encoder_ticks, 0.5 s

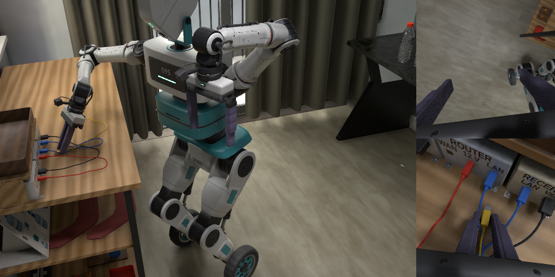R joints 55 73 -69 128 -134 74 70, 463 -326 22, 49 -9 -87, -19 -98 0, 22. L joints -1 135 11 84 135 -100 4, 368 452 361, 0 0 -100, 0 -100 0, 128. Torso joints 286. Base. Camera 1106 1209 991, -59 -62 -52, -71 71 -4
2675,2876,1258,3501,525,2887,2839,22,2033,3589,2169,3009,3586,910,2089,128,286,0,0,2048

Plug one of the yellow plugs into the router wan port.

2674,2878,1258,3503,525,2886,2840,0,2033,3589,2169,3009,3586,910,2089,128,285,0,0,2048
